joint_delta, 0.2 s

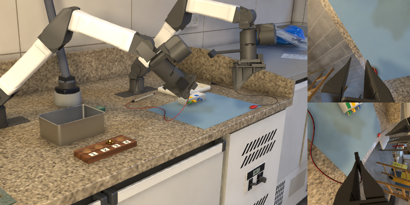R joints 41 46 63 28 62 71, 431 172 102, 14 75 -65, 27 60 75, 8. L joints -18 38 62 70 74 27, 493 374 95, 25 -21 -95, -66 68 -32, 34. Camera 1181 -744 428, -67 68 -30, 71 70 2

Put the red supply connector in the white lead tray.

R500500500500500500492 L485532470501549587500
